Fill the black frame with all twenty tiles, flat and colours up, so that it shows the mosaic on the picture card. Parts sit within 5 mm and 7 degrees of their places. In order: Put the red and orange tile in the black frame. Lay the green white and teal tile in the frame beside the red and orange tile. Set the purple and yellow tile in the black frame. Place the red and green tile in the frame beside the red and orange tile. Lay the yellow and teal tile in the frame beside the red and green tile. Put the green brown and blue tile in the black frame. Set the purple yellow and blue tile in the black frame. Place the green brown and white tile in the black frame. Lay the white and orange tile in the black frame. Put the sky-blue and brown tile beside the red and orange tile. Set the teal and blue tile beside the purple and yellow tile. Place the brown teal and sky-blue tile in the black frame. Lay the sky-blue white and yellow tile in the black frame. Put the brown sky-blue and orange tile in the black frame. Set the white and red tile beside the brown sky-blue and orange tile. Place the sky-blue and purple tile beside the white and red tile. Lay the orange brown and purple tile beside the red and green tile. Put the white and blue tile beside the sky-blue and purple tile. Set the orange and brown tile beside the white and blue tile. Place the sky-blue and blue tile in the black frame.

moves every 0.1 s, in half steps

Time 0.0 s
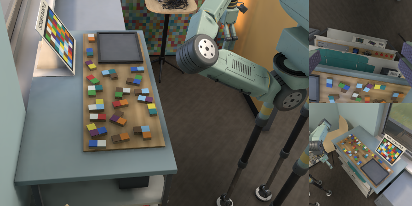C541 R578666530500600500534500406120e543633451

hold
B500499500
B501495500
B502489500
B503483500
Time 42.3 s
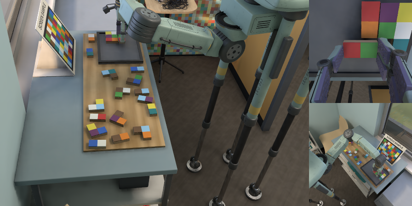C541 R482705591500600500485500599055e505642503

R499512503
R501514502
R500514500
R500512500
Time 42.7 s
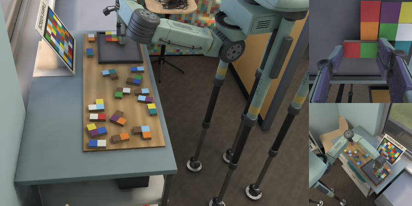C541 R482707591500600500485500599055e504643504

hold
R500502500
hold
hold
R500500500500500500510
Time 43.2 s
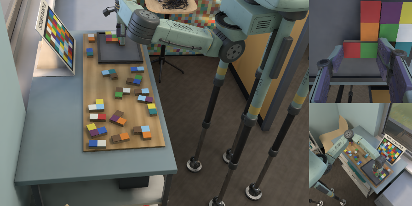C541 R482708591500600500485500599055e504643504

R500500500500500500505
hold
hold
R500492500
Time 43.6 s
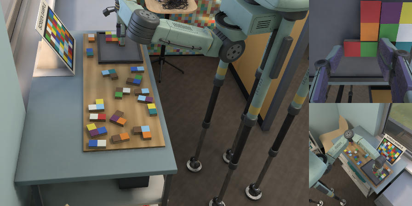C541 R482708591500600500485500599060e504643504

R500480500
R504476491500496500500
R509482476500490500500
R517490450500480500477
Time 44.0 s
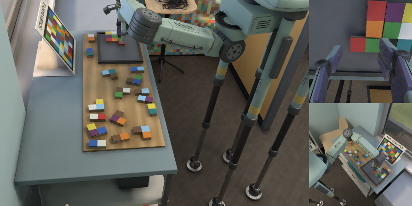C541 R483704588500600500481500598060e506641502

R525494422500468500500e536492424
R533498396500456500500e543516401
R537498387499452498500e553524391
R538500381501450497500
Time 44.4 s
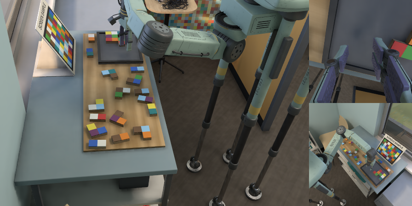C541 R490703568500600501453499588037e514642483

R539500378499450498500
R539500378499450498500
R538500381499450498500
R539502383499450498500e609502418
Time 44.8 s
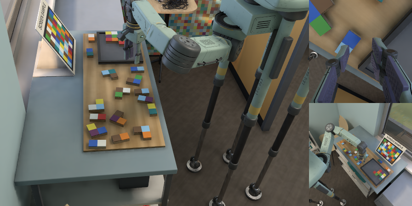C541 R498703543500600501425499566037e534641463

R540500380499450498500e616506425
R540500380499450498500e624506434
R539500378499450498500e628504446
R539502378497450499500e632508455
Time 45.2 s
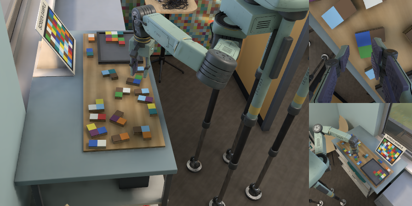C541 R506703519500600501407499536037e559643449

R539500378497450499500
R540500380499448498500
R539500378499448498500
R535506388499454498500
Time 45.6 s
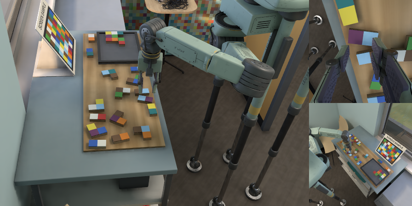C541 R514704494500600501400500501037e586645444

R529512405497462499500e588516498
R522516428498470501500
R516516453500480500500
R509512476499490498500
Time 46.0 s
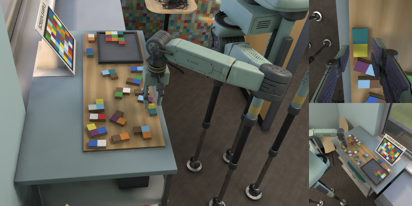C541 R518707481500600501402500482037e600648444

hold
hold
R500500500
hold
R500506500
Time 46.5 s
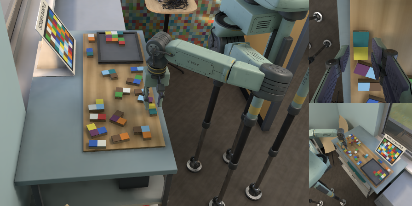C541 R518707481500600500402500481037e601648444

R498516501
R498522501
R498522501
R500516500
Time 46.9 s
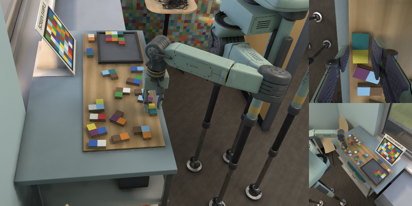C541 R518711481500600500402500481037e600649443

R500510500
R500504500500500500482
hold
hold
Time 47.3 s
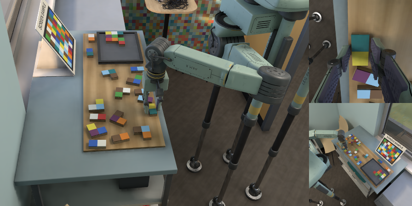C541 R518712481500600500402500481034e600650443

hold
hold
hold
hold
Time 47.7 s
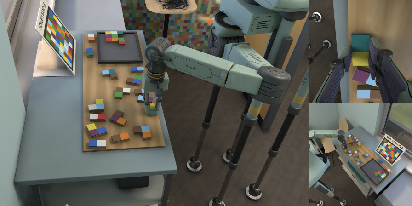C541 R518712481500600500402500481027e600650443

R500500500500500500490
R500488500
R500468500
R499454505500506500500
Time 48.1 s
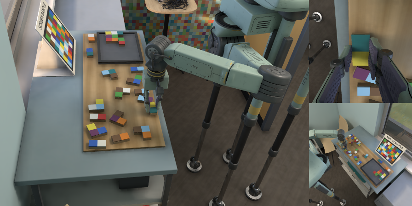C541 R518709481500600500402500481027e600648444

R494456518500516500500
R487466536500532500500
R480480556500552500500
R473490572500570500500
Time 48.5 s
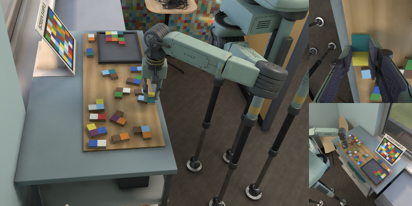C541 R515702487500600500400500503027e594646444

R471496580500578500500e413518492
R469500584502580499500e406518496
R470502586503580501500e404514504
R469500584500580500500e401508511
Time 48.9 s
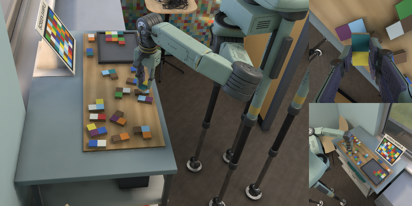C541 R510701502501600500413501550027e575648443

R471500583501580502500e399512519
R469500584501580502500e400514523
R470500586503580501500
R470500586502582499500
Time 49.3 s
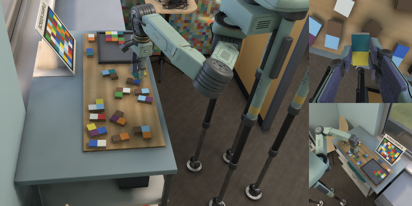C541 R503701522500600500461500592027e555650448

R469500584500580500500
R469500584501582502500
R470500586501582502500
R471500583500578500500
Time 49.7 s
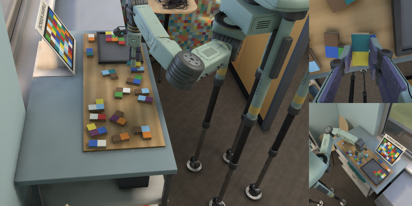C541 R497701539501600500517500599027e535652458

R470500586500580500500e414520563
R469500584503580501500e424520564
R470500586503582501500e429518568
R469500584501580502500
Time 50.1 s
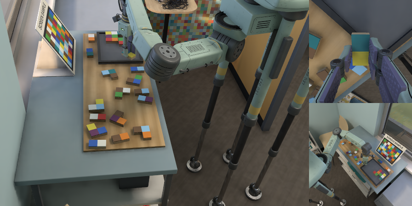C541 R492701554501600500562500579027e519655472

R469502584501582502500e446494573
R472504578500574500500e459476567
R476508568501566502500
R482512551501550502500
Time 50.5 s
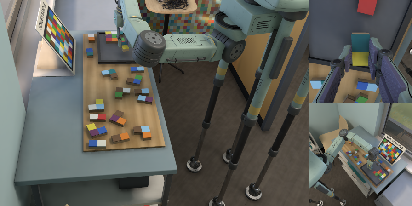C541 R486702573501600499595500530027e509653487

R488516531501532502500
R495510515500516500500
R499504505
hold
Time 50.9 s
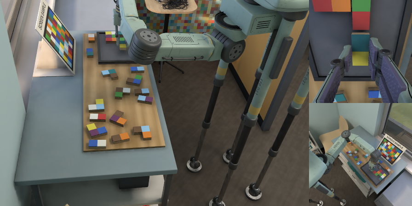C541 R484704577500600499599500515027e507654491

hold
R501504502
R499510503500502500500
R499514503
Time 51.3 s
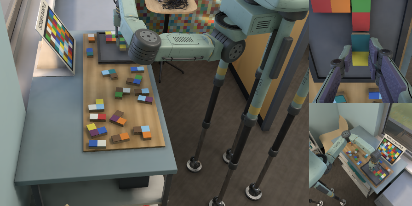C541 R484706577500600499599500514027e507655491

R500514500
R502514499
R500514500
R499512503
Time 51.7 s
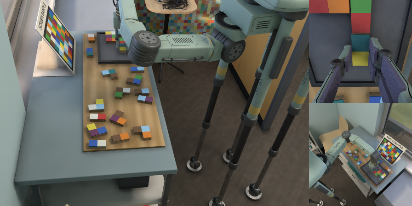C541 R484709577500600499599500514027e506656490

R499508503
R499504503
hold
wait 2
R500500500500500500510
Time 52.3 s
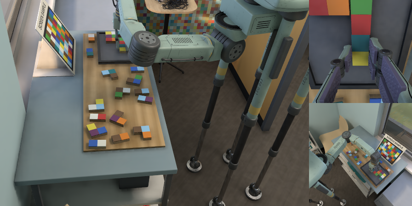C541 R484709578500600499599500514027e506657491

R500500500500500500507
hold
hold
R500492500
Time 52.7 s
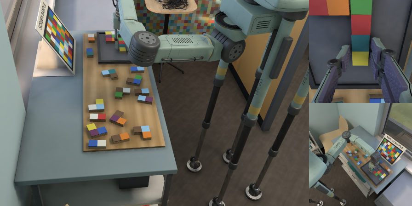C541 R484709578500600499599500514034e506657491

R500480500
R504474491
R511476475500504500500
R521482450502510499504
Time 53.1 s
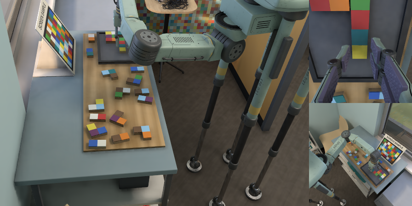C541 R485705576500600499599500513034e507655489

R531488420502516499500
R540494396500520500500
R546498383500522500500
R547500380500524500500e596494400
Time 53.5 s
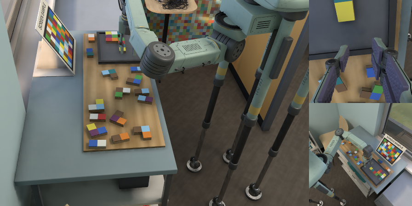C541 R492703557500600500600500500038e519656471

R549502377499524498500e610490400
R544504387499522498500e603506419
R536510406499518498500
R528516427499514498500e574518453
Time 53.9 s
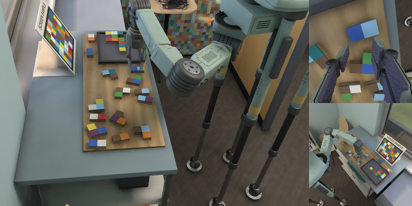C541 R501704534500600501599500485038e540658453

R519516454499510498500e555492471
R509512476e534476487
R504506491
hold
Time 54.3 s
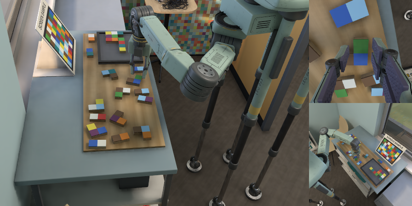C541 R504707527500600500598500480038e549656449

hold
hold
R500510500
R500520500
R500524500
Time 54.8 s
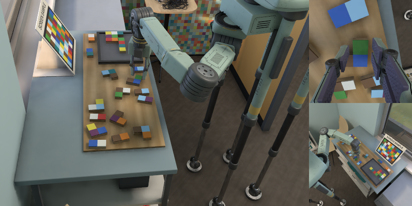C541 R504709527500600500598500480038e548657449

R500518500
R500510500
R500504500500500500482
hold
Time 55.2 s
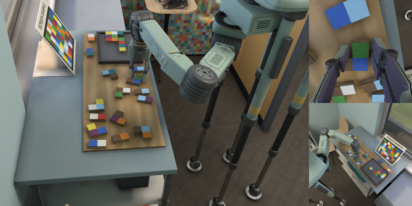C541 R504711527500600500598500480038e548658449

hold
hold
hold
hold
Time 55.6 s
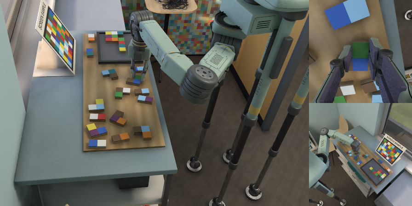C541 R504711527501600500598499480027e548658449

hold
R500500500500500500490
R500496500
R500478500
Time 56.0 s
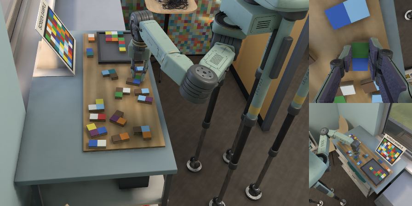C541 R504711527501600500598499480027e548658449

R498460501
R493452511498490501500
R486460523500478500500
R473472544500458500500
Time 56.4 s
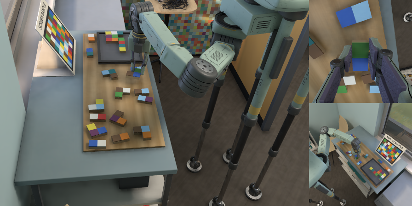C541 R502703530500600500599500488027e546652451

R462484560500442500500
R454492575500430500500
R451498577501428502500
R452500578501426502500
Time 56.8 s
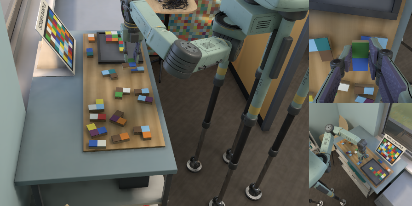C541 R495701541501600500597499526027e533643462

R450500579501424502500e436474569
R448500580501422502500e432500569
R450500579501424502500e436506569
R450502579501424502500e444494574
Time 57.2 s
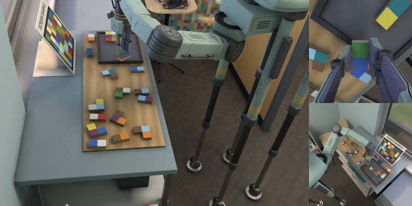C541 R485701558501600500569499572027e519641477

R452500578501424502500e448500573
R452500578501424502500e448514576
R452504578501424502500e453512577
R455508569498432501500
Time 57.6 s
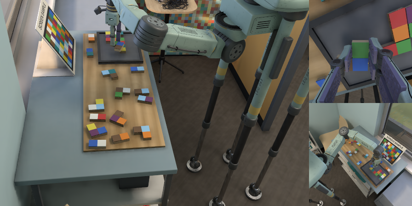C541 R474701576501600500517500599027e509642493

R464512557501444502500
R476514538501462502500
R486514523501476502500
R495508510
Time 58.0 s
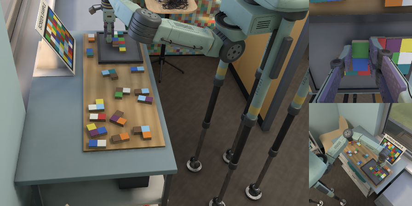C541 R468704585500600500487500599027e505642502

hold
hold
R500504500
R498508501
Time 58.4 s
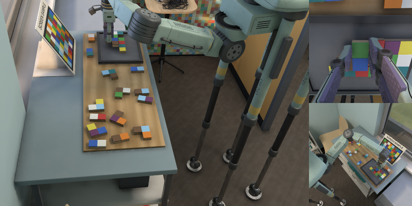C541 R468705585500600500486500599027e505642503

R500512500
R500514500
R502514503
R503510505
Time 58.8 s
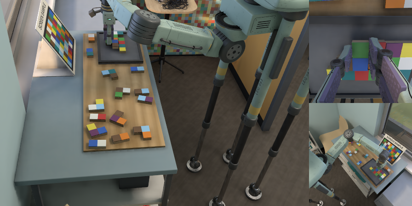C541 R468707585500600500486500599027e505643503

R503506505
hold
hold
hold
R500500500500498500510
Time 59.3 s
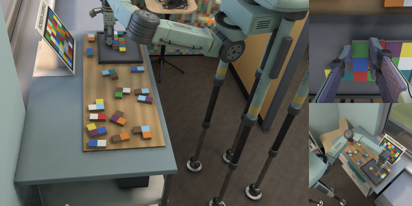C541 R468708586500600500486500599027e505643503

R500500500500498500505
hold
hold
R500492500
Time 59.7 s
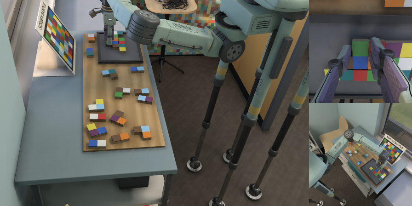C541 R468708586500600500485500599032e505643503

R500480500
R501476490500506500500
R502482473500516500500
R504492444500534500506
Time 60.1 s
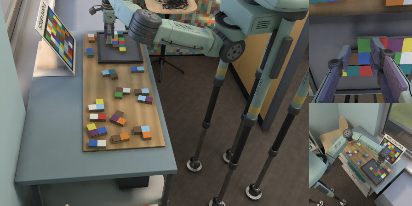C541 R469704583500600500492500600032e506642501

R503496412500552500500
R505498385500568500500
R505500373499576498500
R506500368499580498500
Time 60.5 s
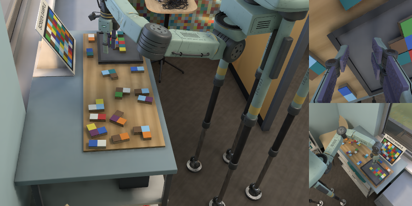C541 R469703559500600500539500592038e513644483

R506500368499580498500
R506500368500580500500
R506500368500580500500
R506500368497580499500
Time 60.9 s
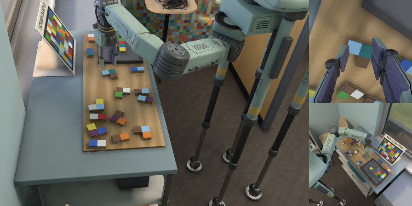C541 R471703532500600501582500557038e527650465

R507502365497582499500
R506500370499580498500
R506500368499582498500
R506500370498580501500
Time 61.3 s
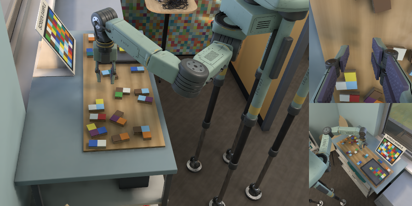C541 R472703505500600500600500503038e542656453

R505502366498582501500e572500464
R506500370498578501500e565492472
R506500368497580499500
R506500368499582498500
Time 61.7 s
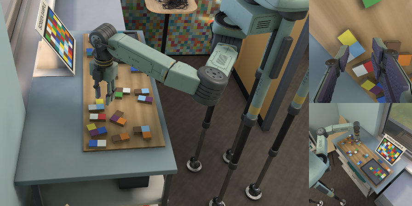C541 R473703478500600500587500450038e555657446

R505502369500582500500
R506506379498574501500
R506510394498564501500
R503514424497548499500
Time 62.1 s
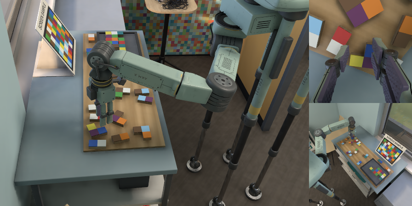C541 R474705454500600500553501415038e562660444

R501516448497534499500
R500514477498518501500
R499506491
R499502498500502500500
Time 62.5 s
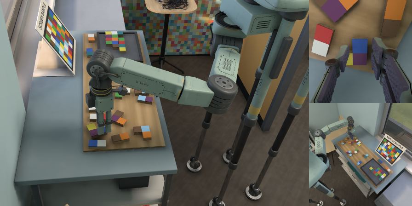C541 R475707449500600500543500410038e564662443

hold
hold
R499510503
R499518503
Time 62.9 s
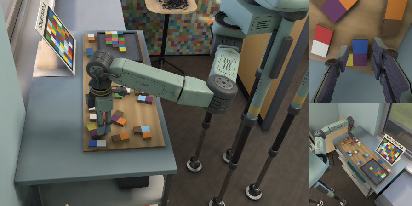C541 R474708450500600500543500410038e563662443

R501522502
R500516500
R500510500
R500506500500498500482
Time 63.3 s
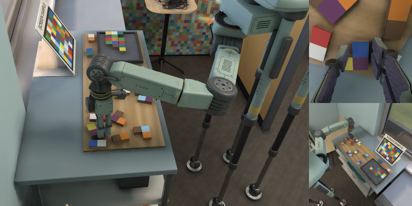C541 R474711450500600500543500410038e564664443

hold
hold
hold
hold
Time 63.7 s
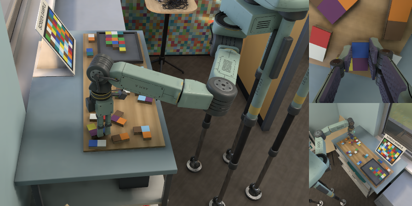C541 R475711450500600500543500410027e564664443

hold
R500496500
R500478500500500500490
R499458503
